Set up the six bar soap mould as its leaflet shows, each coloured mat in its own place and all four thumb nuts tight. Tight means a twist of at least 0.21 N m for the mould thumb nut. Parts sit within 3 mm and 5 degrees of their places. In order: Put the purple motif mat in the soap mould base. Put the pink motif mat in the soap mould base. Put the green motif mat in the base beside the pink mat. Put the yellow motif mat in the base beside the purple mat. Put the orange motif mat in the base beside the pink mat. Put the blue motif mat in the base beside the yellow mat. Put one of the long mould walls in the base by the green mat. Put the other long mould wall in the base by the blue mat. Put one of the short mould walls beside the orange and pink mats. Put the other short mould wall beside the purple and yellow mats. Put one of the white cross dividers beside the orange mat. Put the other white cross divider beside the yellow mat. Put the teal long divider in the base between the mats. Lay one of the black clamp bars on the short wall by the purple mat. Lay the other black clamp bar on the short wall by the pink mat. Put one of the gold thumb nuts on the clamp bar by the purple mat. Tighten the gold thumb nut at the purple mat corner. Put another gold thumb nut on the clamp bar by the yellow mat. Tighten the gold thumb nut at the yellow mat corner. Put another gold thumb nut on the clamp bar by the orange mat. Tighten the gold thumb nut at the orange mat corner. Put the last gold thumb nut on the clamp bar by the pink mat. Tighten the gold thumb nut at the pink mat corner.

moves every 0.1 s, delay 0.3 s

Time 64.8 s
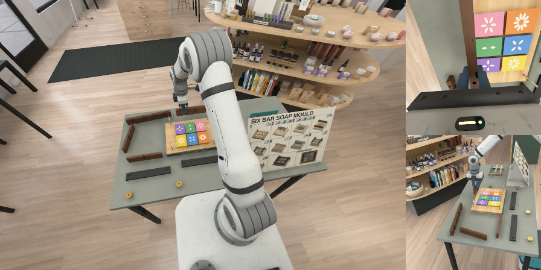C553 R475656413500600499519499402018e506543343

R500506500
R500507500
R501506500
R501503500
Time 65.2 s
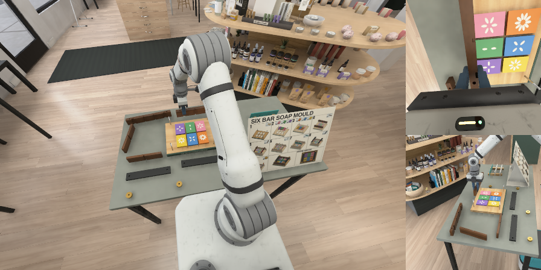C553 R475658413501600499519499402018e505544344

hold
hold
R500504499
R500509499
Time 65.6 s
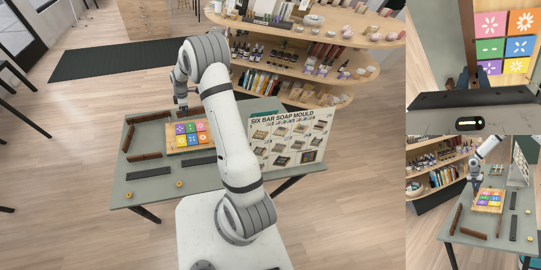C553 R476660413501600499519499402018e505545345

R500517500
R500523500500501501500
R500526500
R500525500
R500519500
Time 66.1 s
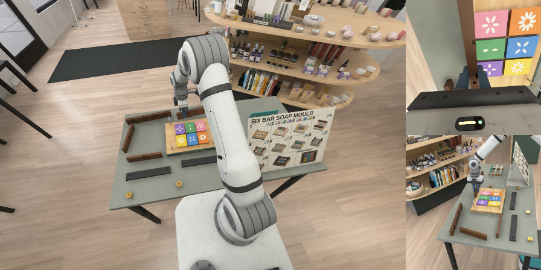C553 R476664413501600499519499402018e504547346

R500515500
hold
hold
R499501502
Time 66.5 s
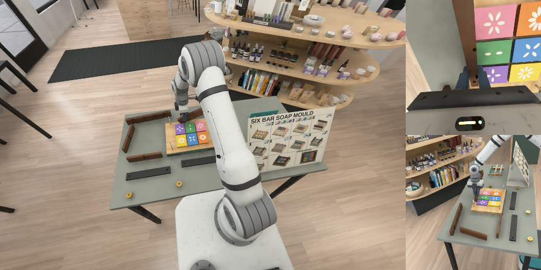C553 R475672413501600500519500402018e503551350

hold
hold
hold
hold
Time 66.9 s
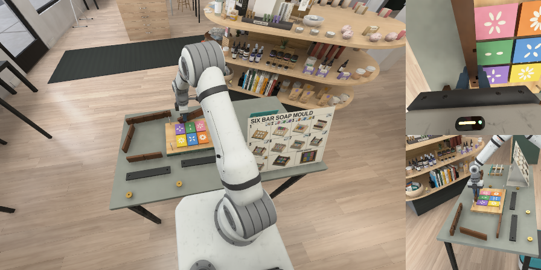C553 R475672413500600500519500402017e503551350

R500500500
hold
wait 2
R500501500500500500515
R501506499500500500505
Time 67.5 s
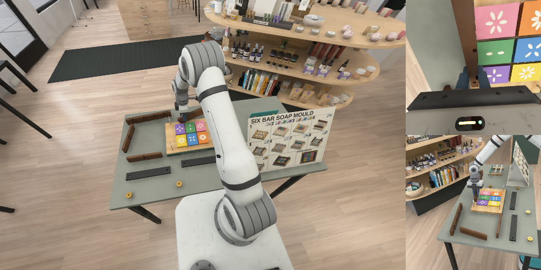C553 R475672413500600499519500402018e503551350

R501511497
R501510498
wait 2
R500500500
hold
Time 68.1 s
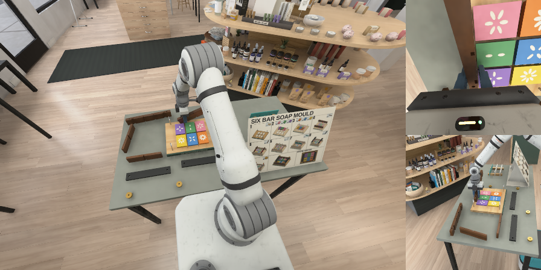C553 R476675412500600499519499402023e503552350

hold
R504497500500500497505
R509494502501500494500
R514490503502500490500
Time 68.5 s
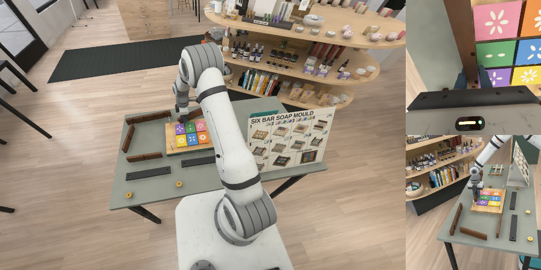C553 R476675413500600499519499402023e503552351

R518487504503500487500
R520486505503500486500
R520486505503500486500
R520486504502500486500
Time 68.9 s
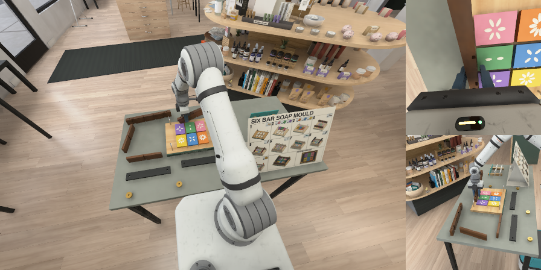C553 R479673413508600501519499402028e502552350

R519486504502500486500
R516489503502500489500
R512492503502499492500
R507495501501499495500
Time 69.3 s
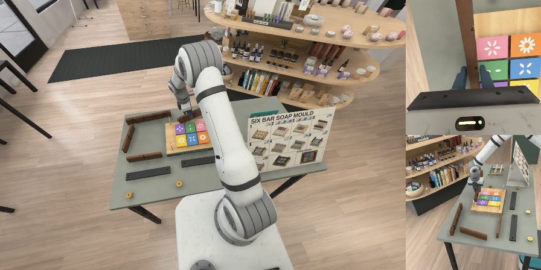C553 R487667415527596505519500402028e501550348

hold
hold
R500500500500500500472
hold
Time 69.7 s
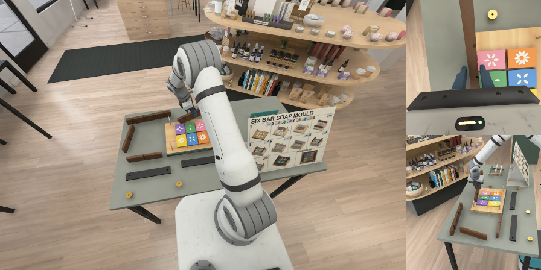C553 R492664417538592507519500402028e501550348

hold
hold
hold
hold
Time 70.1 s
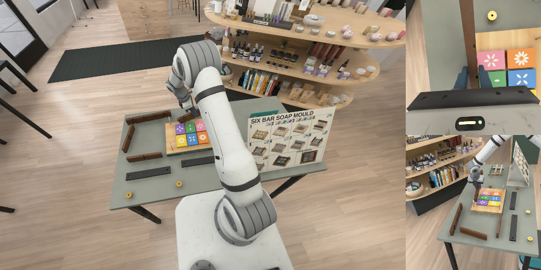C553 R492664416539592507519500402019e500550348

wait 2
R500494500
R500486499
R499474497500500502500
R496466492499501504500
R487466483498501511500
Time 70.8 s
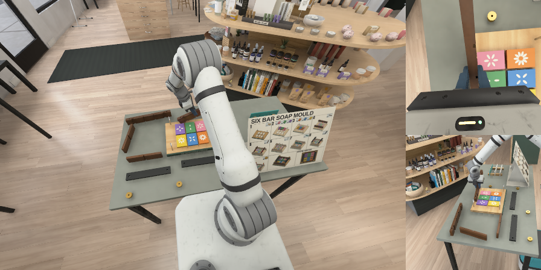C553 R492662416539592507519499402018e501550347

R478473477496500517500
R468486487496500521500
R464499502496500522500
R471512511496500517500
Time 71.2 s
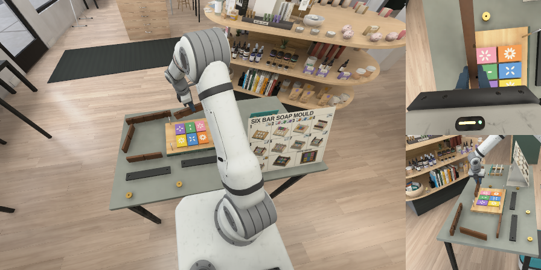C553 R489650412529596505519500402018e504542341

R484519509498500510500
R493518504
R498514501500500502500
hold
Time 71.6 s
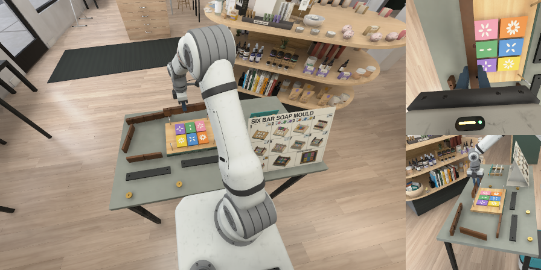C553 R477651412503600499519499402018e506540340

R501502500
hold
hold
R500500500
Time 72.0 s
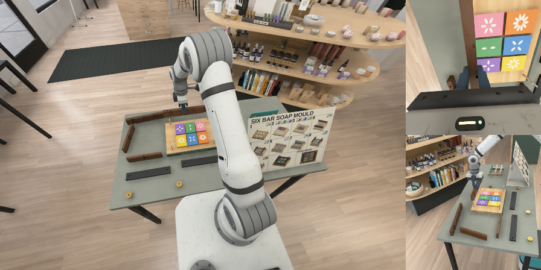C553 R476656413500600499519499402018e506543343

R500501500500500499500
R500503499
R500505499
R500505500
R500505500
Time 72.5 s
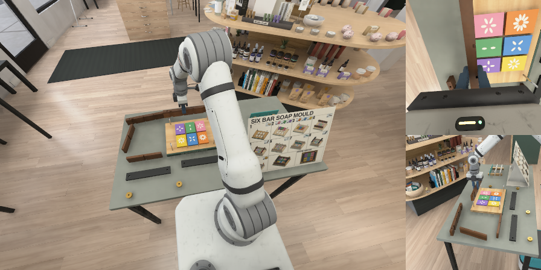C553 R476656413501600499519499402018e505543343

R500506500
R500505500
R500505499
R500505499
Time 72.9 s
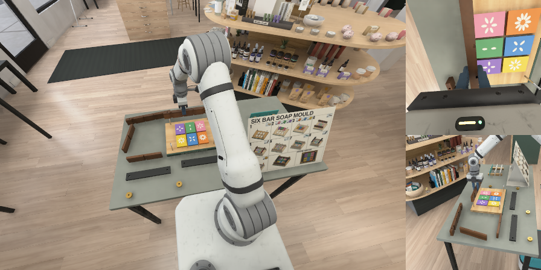C553 R476659413501600499519499402018e505544344

R500506500
R500506500
R500506500
R500505499
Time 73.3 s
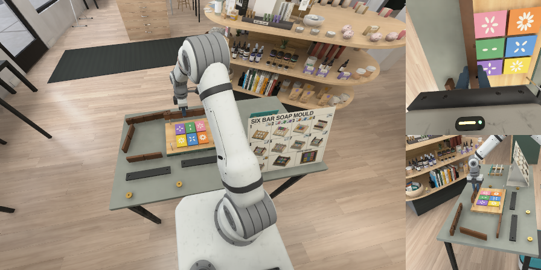C553 R475661412501600500519499402018e505545345

R500505499
R500505500
R500506500500500500500
R500505500
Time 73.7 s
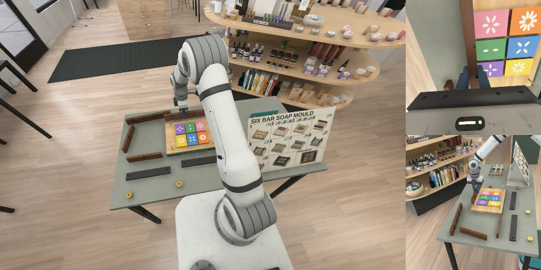C553 R476664413501600499519499402018e504547346

R500505499
R500505500
R500505500
R500505500
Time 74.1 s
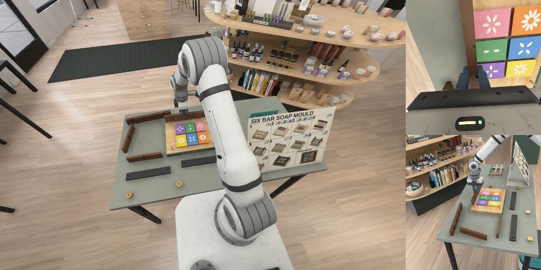C553 R476666413501600499519499402018e504548347

R500505499
R500505500
R500505500
R500505500
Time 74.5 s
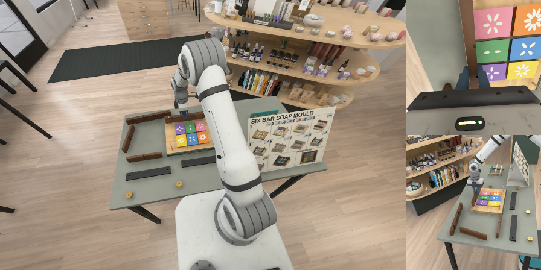C553 R476668413501600499519499402018e503549348

R500506500
R500506499
R500505500
R500505500
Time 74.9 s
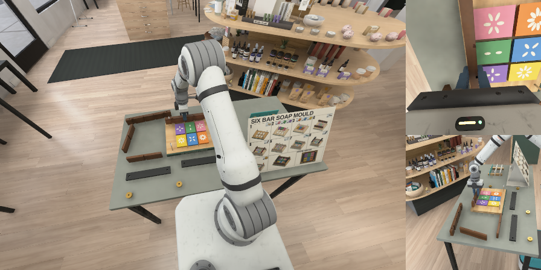C553 R476671413501600499519499402018e503550349

R500505500
R500506500
R500505499
R500504499
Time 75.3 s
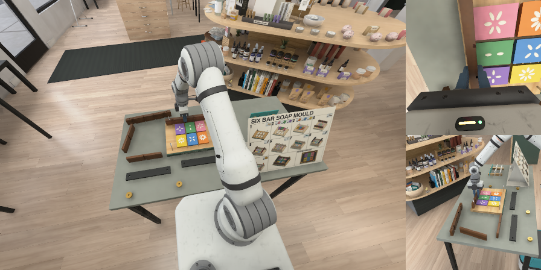C553 R476674413501600499519499402018e502552350

hold
hold
R500500500500500500500
hold
hold
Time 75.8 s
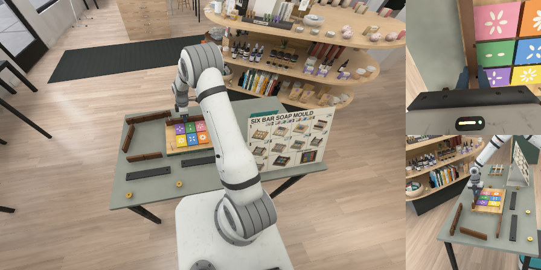C553 R475675413501600500519499402018e502552351

hold
R500499500
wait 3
R500500500500500500515
R500500500500500500505
hold
hold
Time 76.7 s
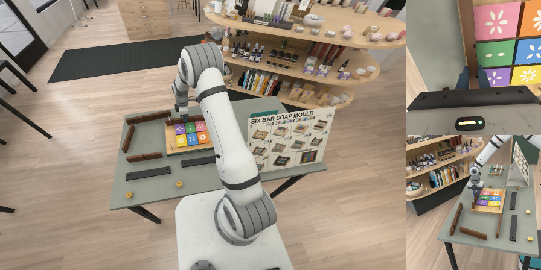C553 R476675413501600500519499402018e502552350

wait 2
R500494499
R498487499500500500511
R489474498
R477464497500499500500
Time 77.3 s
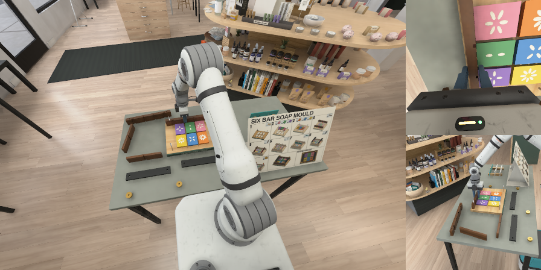C553 R476675413501600500519499402023e502552350

R460465496
R446475496500498500500
R438488499499497500500
R435496502499497500500
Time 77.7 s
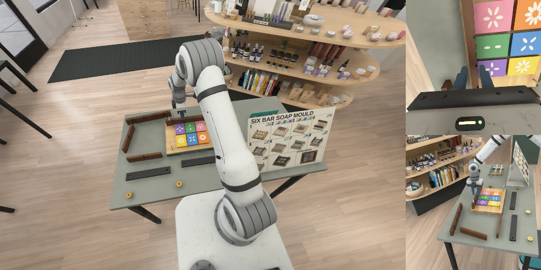C553 R471665412501600500519500402031e501548346

R434500507500498500500
R434501510500498501500
R437501514500497501500
R441503518
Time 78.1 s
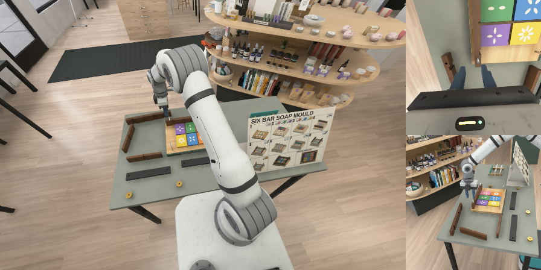C553 R447658411501600499522499403034e490553344

R450510518501498501500
R461518516
R476519511500499501500
R489516506
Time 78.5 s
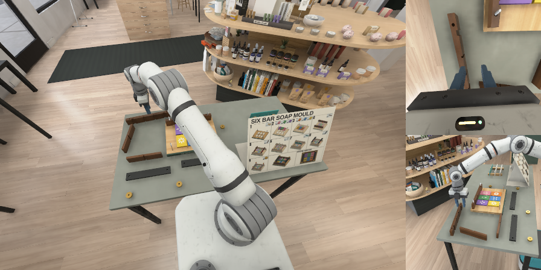C553 R421659417501600499526499403034e476573348

R496509502
hold
hold
hold
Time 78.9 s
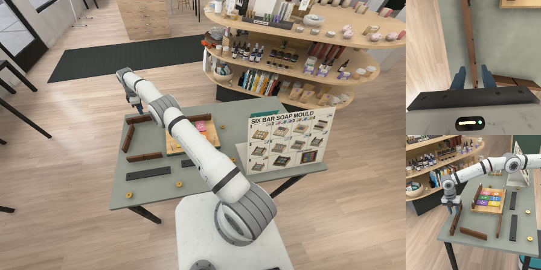C553 R410666421501600499527499404034e470596352

hold
hold
R501503501
R503508501500499500500
R504516501
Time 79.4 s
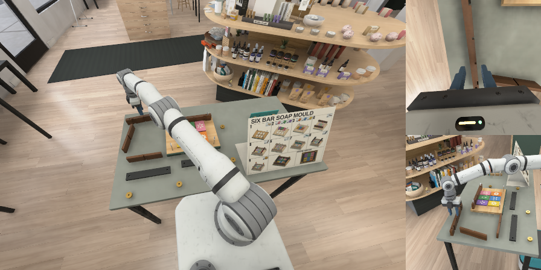C553 R409667421500600499527499404034e469597352

R504521501500499500500
R503525500
R502524500
R501518500
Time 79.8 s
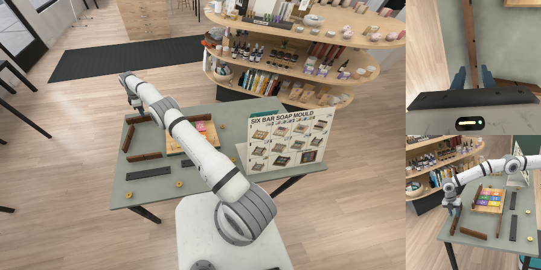C553 R410671422500600499528499404034e470598352

R500511500
R500505500
hold
hold
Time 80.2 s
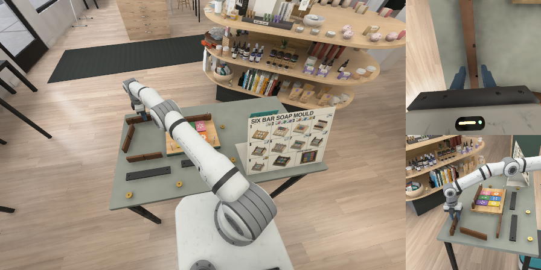C553 R411680422500600499528499404034e470601353

R500500500501500500466
hold
R500499499500500500500
R500499500
hold
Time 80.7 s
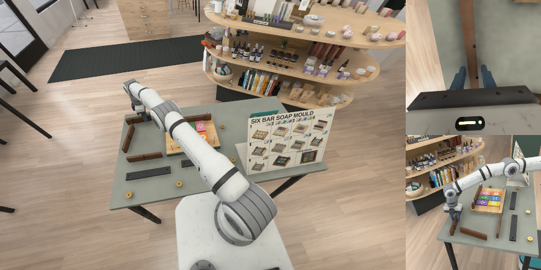C553 R411681422500600499528499404034e470602353

hold
hold
hold
R500492500
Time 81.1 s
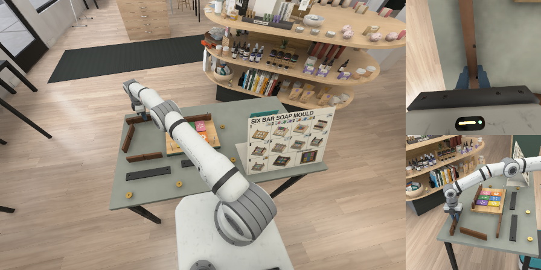C553 R411681422500600500528499404018e470602353

R500483500
R501470499500499500500
R504461499500497500500
R512455499500491500500
R522456499500483500500
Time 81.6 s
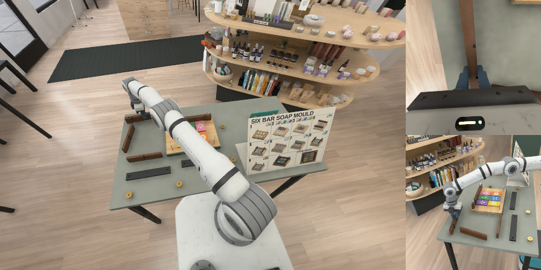C553 R411677422500600500528499404018e470600353

R535461498500472500500
R544469496500464499500
R549481493500460499500
R550492491500459499500
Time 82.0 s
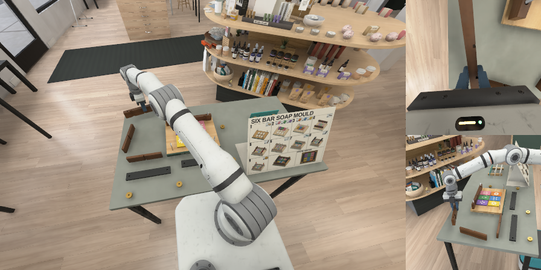C553 R417659422500600500545500411018e473584351

R550498488500459499500
R550499485499458499500
R549498482499458500500
R547499480500458500500
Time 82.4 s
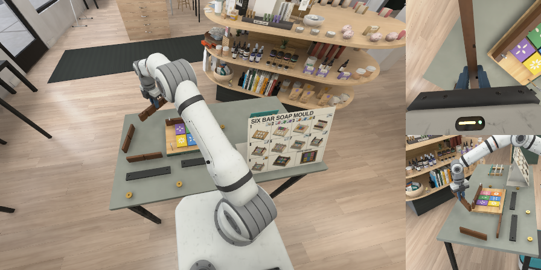C553 R437653419500600500586500449018e485562348

R545499476500458499500
R544499473500458499500
R542499471500458499500
R541499468500458500500
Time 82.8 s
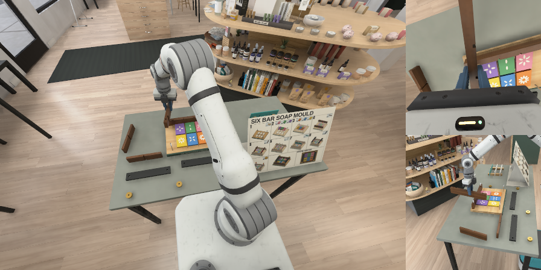C553 R457653412500600500600500507018e496548343

R538499465500458500500
R536499463500458499500
R533499461500458499500
R531499459500458499500
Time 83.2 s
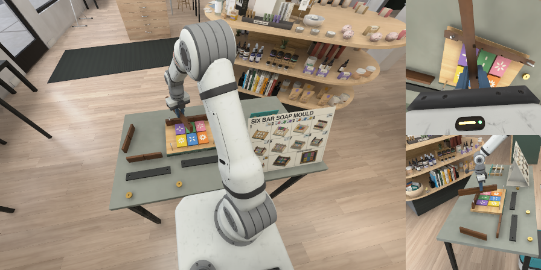C553 R474653399500600500578500563018e505537335

R528499458500458500500
R525499458499460500500
R520501464499467500500
R515504472500475499500
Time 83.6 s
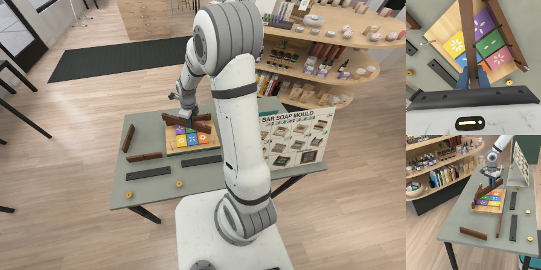C553 R488653383500600500529500596018e513527325

R508508484500485499500
R503509492500493500500
R501506498
R501502500500499500500
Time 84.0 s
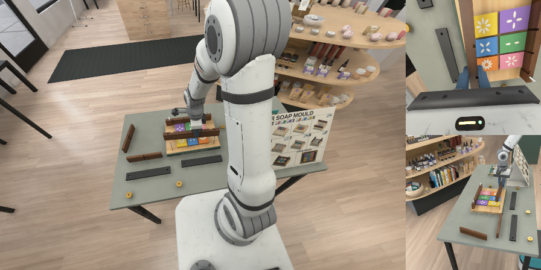C553 R496654369500600500485500599018e518522317

hold
hold
hold
R500500500
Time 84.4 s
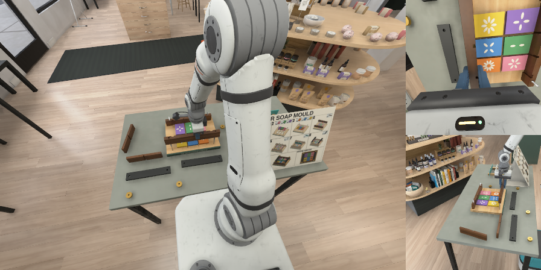C553 R496656369500600500481500598018e517522317

R499502500
R499504500
R500505500
R500505499
R500505499
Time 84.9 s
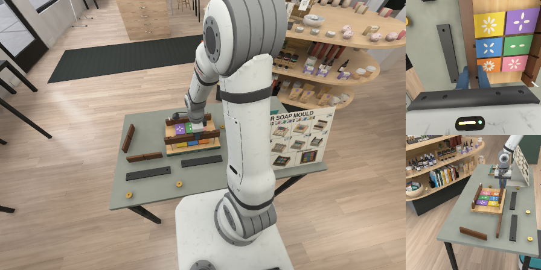C553 R496657369500600500482500598018e517523318

R500505500
R500505500
hold
hold
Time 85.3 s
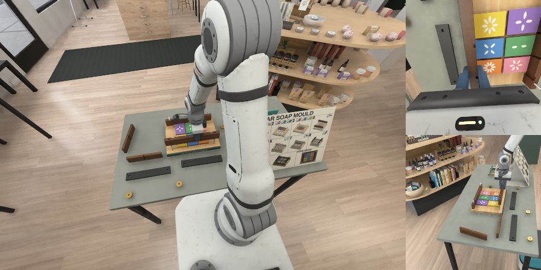C553 R496659368500600500482500598018e517524320

hold
R500503500
R500509500
R500516500
R500522500
